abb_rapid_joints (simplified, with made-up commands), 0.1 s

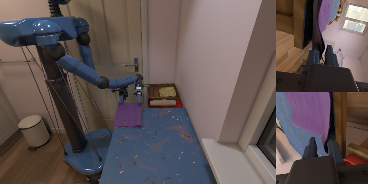R joints -35 36 52 -45 -113 -157, 547 -66 864, 4 -77 -64, -3 64 -77, 26. L joints -11 -5 94 75 -79 3, 400 -64 863, 0 -97 -26, 0 -26 97, 16. Torso joints 662. Base. Camera 625 -1034 1504, -8 87 -48, 100 6 -5
T_ROB_R: MoveAbsJ [-35.0,36.1,52.0,-44.8,-112.6,-156.6], v10, fine, tool0;
T_ROB_R: g_MoveTo 25.5;
T_ROB_L: MoveAbsJ [-11.4,-4.6,93.9,74.8,-78.6,2.6], v10, fine, tool0;
T_ROB_L: g_MoveTo 16.3;
Set_torso [662.3];
Set_base [0.0,0.0,0.0];

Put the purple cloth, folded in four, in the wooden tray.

T_ROB_R: MoveAbsJ [-35.2,36.3,50.9,-44.5,-112.2,-155.8], v50, fine, tool0;
T_ROB_R: g_MoveTo 18.5;
T_ROB_L: MoveAbsJ [-11.2,-4.5,93.3,75.0,-78.6,2.0], v30, fine, tool0;
T_ROB_L: g_MoveTo 10.3;
Set_base [-0.1,0.0,0.0];
